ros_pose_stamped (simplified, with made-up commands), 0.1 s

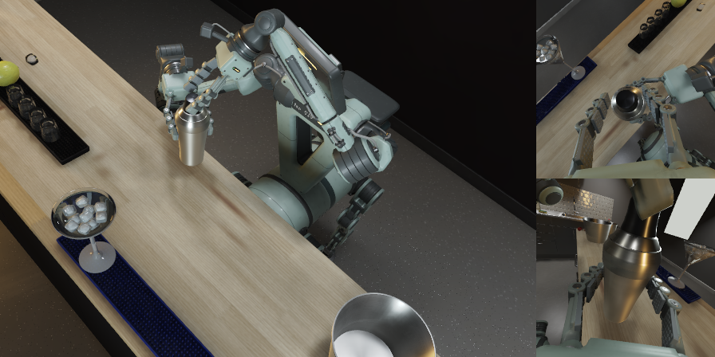R 504 -93 154, 45 88 -18, 89 -45 0, 72. L 502 -94 263, 50 -35 -79, -59 -81 -2, 62. Camera 1031 506 998, -52 -35 -78, -69 71 14
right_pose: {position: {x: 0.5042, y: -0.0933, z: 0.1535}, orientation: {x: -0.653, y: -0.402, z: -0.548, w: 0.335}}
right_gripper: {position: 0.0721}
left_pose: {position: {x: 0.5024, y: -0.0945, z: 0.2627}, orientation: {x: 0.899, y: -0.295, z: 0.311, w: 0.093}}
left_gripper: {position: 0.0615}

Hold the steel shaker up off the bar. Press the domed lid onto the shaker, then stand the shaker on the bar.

right_pose: {position: {x: 0.5033, y: -0.0938, z: 0.1335}, orientation: {x: -0.656, y: -0.402, z: -0.544, w: 0.335}}
right_gripper: {position: 0.0621}
left_pose: {position: {x: 0.4895, y: -0.0822, z: 0.2807}, orientation: {x: 0.898, y: -0.295, z: 0.311, w: 0.093}}
